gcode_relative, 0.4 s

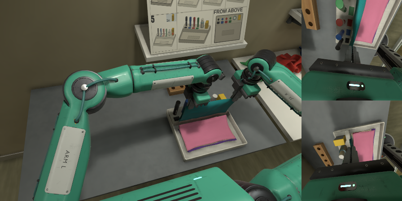R 440 -479 982, -1 1 -100, -100 1 1, 3. L 446 -269 987, -1 1 -100, -100 1 1, 3. Base. Camera 110 36 1601, 53 -20 -82, -27 -96 6

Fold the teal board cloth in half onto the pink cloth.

T1 G91 G1 X-7.1 Y-0.8 Z-19.3 A0.1 B-0.4 C0.0 S0.0
T2 G91 G1 X-6.5 Y-0.4 Z-18.9 A0.0 B0.0 C0.0 S0.0
